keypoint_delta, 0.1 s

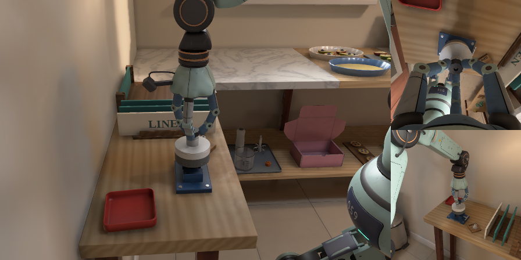R -2 328 618, 0 100 0, 20 0 98, 22, tips 0 -19 146, 16 11 146, -17 10 146. Base. Camera 456, 1 47 88, 100 -1 0

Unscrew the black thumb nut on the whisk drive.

R500499500516500516484500485t500519490i478485486m521487487 B500500500
